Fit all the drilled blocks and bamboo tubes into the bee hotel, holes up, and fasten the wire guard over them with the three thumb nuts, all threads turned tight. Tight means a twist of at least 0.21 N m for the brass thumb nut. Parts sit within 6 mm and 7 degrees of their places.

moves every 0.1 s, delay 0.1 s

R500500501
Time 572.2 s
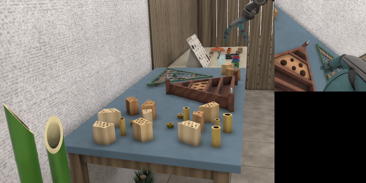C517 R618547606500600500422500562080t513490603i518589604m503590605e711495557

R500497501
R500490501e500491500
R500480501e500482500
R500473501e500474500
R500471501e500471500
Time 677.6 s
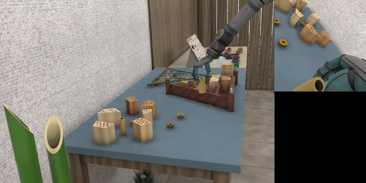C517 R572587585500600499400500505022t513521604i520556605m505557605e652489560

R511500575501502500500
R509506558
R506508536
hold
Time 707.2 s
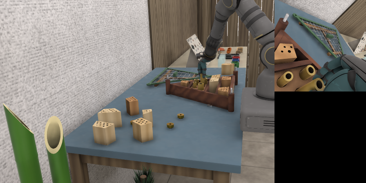C517 R581593623497600500482500598014t513525604i520553605m505551605e597496539

R500508500
R500508500
R500507500
R500507500e503502506
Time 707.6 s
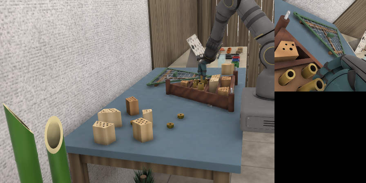C517 R581596623497600500483500598014t513525604i520553605m505551605e598496541

R499507500
R500508500
R500508500
R500508500
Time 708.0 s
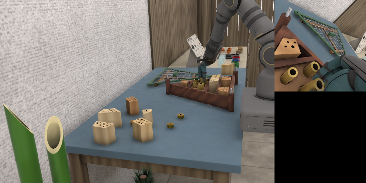C517 R581598623497600500483500598014t513525604i520553605m505551605e599497542

R500507500e518499513
R500508500e520500514
R500507501e521500514
R500507501e518502513
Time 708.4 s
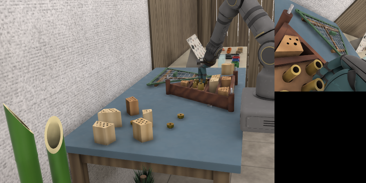C517 R582601623497600500483500598014t513525604i520553605m505551605e604497546

R499506501
R499505500
hold
hold
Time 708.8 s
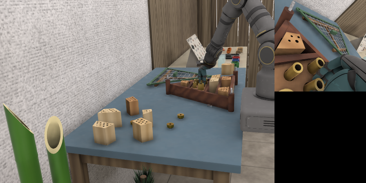C517 R581603624497600500483500598014t513525604i520553605m505551605e609497550

hold
hold
R500499501t500510497i499495498m500495498
R500497501t500503499i500498499m500498499
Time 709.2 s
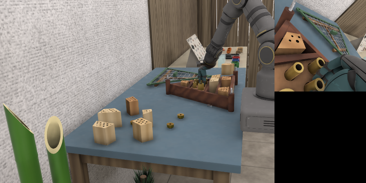C517 R581603623497600500482500598014t513525604i520553605m505551605e609497550

Rt500499500i500501500m500501500
R500497500t500499500i500502500
R501493500t500499500i500502500m500502500e477500486
R500485500t500498500i500503500m500503500e465500476
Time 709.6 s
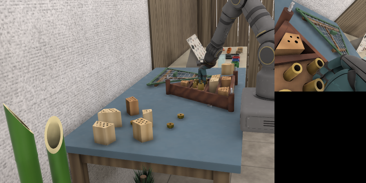C517 R582602624497600500483500598018t513523604i520554605m505552605e608497549

R498474501t500498500m500503500e459499467
R498459501e465497461
R499451500i500501500m500503500
R500452500i500501500m500503500
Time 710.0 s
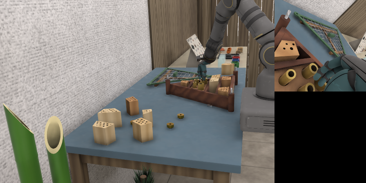C517 R581594624497600500482500598022t512521604i520557605m505555605e598497541

R501462500
R501476500
hold
hold
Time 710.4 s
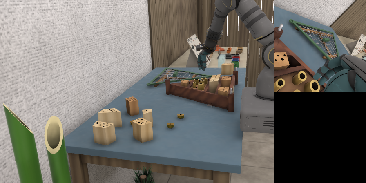C517 R582583624497600500482500598024t512521604i520558605m505558605e594495532

hold
hold
hold
B507500500
B520500500
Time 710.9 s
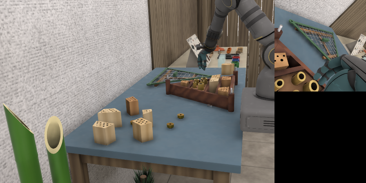C517 R582582624497600500483500598024t512521604i520558605m505558605e594495531

B537499500
B550499499
B557499499
R499500501 B556500499
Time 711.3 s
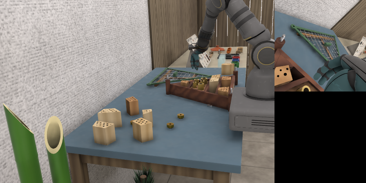C517 R570582628497600500483500598024t512521604i520558605m505558605e582495536

B549500500
B536500500
B520500500
hold
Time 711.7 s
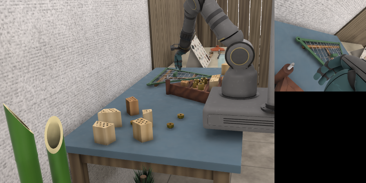C517 R550583635498600500483500598024t512521604i520558605m505558605e563495543

hold
hold
hold
hold
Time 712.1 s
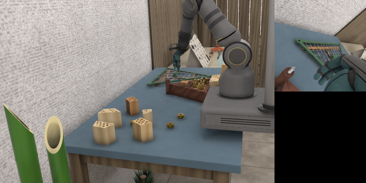C517 R550582636497600500483500599024t512521604i520558605m505558605e562495543

hold
R492500491500494500500t500498500i500502500m500501500
R482501480500488500500t500493500i500508500m500507500
R468502463500478500500t500487500i500513500m500512500
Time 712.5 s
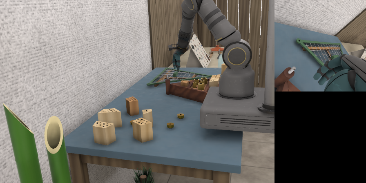C517 R549582635497600500482500598025t512521604i520558605m505558605e562495543

R456502449500470500500t500484500i500516500m500516500
R448502439500464499500
R444502434500461500500
R443502431500459500500i500502500
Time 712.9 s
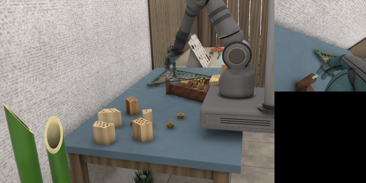C517 R538583622498600499457500590055t512506604i520574605m505573606e570490540

R443503430500459500500
R444503429500458500500
R444503428500459500500
R445503427500459500500
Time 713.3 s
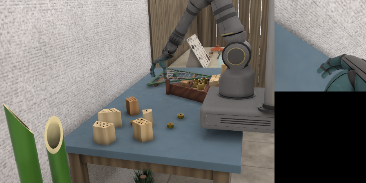C517 R521584601499600499423500564060t512503604i520576605m505576605e576487537

R447503426500459500500
R448503425500459500500e484504492
R450503425500459500500
R451503424500460500500
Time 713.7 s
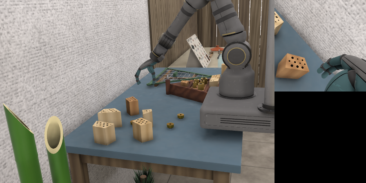C517 R504585579500600499403500525060t512503604i520576605m505576605e574487535

R453504423499460500500
R454503422499460500500
R455503421499460500500
R456503421500461501500
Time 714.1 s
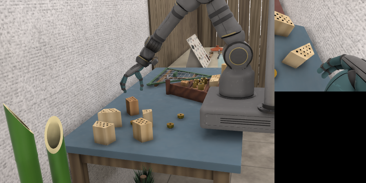C517 R488587552501600499403500478060t512503604i520576605m505576605e565491532

R457503421500461501500
R458505421500461501500
R459507421500461501500
R460513422500462500500e457537483
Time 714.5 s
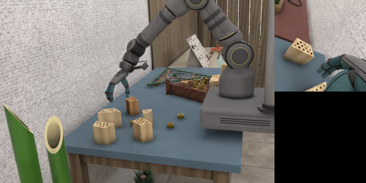C517 R476588531501600500417500444060t512503604i520576605m505576605e557495530

R463518426500464500500e456543481
R471525442500473500500
R481528461499483501500
R490522480
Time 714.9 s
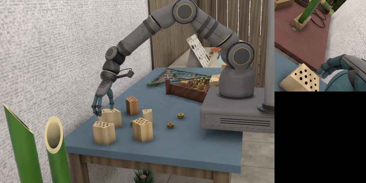C517 R464592508501600501444501417060t512503604i520576605m505576605e544507525

hold
hold
R500501500
hold
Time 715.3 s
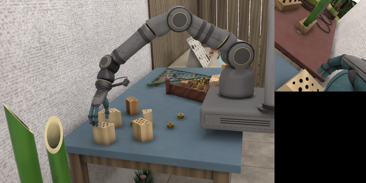C517 R461598503500600500450500413060t512503604i520576605m505576605e540512524

hold
hold
hold
R501499501
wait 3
R501505501501500500500
R501511501
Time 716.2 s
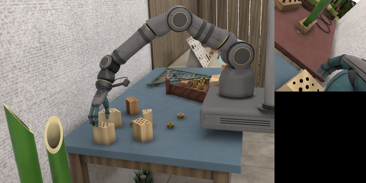C517 R461598503500600500450500413060t512503604i520576605m505576605e540512524

R501517501
R501518501
R500513501
hold
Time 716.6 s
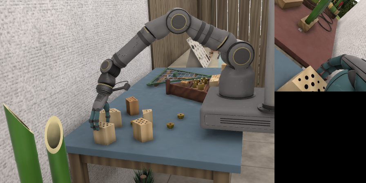C517 R462603503500600501450501413060t512503604i520576605m505576605e539514524

hold
R501501501
hold
hold
